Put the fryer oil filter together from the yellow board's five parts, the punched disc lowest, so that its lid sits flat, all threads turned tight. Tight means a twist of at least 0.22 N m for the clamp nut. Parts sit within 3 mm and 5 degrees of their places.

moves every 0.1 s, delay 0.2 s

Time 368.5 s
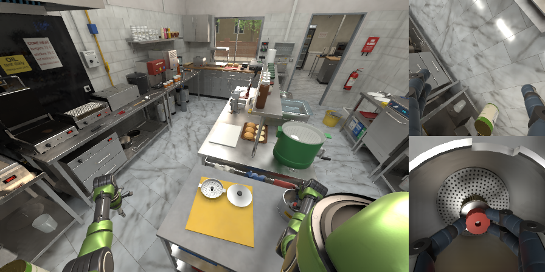C536 R641716368496600493455491411025t500479645i512520646m488521646e577652293 L382701366482588544534548419126t500575645i512426647m488426647e420639276

hold
Rt500508498
hold
Rt500504499i500496499m500496499
R499498499500500500500t500500499i500499500m500499500
R499498499500488500500t500498500i500501500m500501500
R498498498499466500500t500497500i500503500m500503500
R498498498500445500500t500497500i500504500m500504500
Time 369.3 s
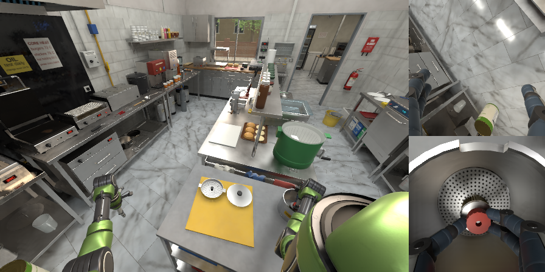C536 R641716369496600493452492413027t500478645i512522647m488522646e577652293 L382701366482588544534548419126t500575645i512426647m488426647e419639276

R498499498500431500500t500494500i500506500m500506500
R498498499501426501500t500494500
R498498499501425501500
R499498500501425501500t500498501
R499498499501425501500
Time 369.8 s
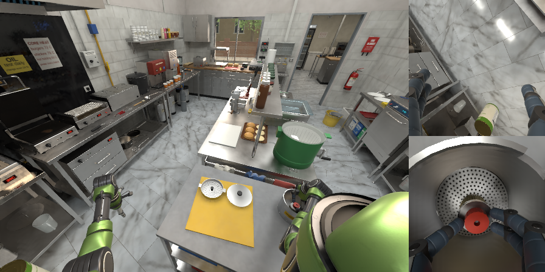C536 R640716368503599490528490404040t500471645i512528647m488528646e584647296 L382701366482588544534548419126t500575645i512426647m488426647e419639276

R499498498501425501500
R498498498500425501500
R498498497500425501500
R498497497499425501500
R498497497499425501500
